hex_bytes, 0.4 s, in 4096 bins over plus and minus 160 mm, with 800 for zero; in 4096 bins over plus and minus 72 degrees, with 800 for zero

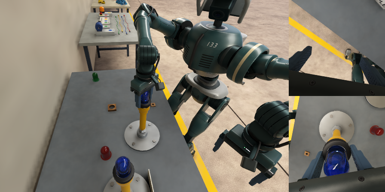R 17 433 460, 0 100 0, -67 0 -75, 59. L 291 440 203, 0 100 0, -57 0 82, 110. Base. Camera 684, 3 66 75, 100 -4 0

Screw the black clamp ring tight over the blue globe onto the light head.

7FD7FD8008017FEA0F8F7800800800800800800000800800800
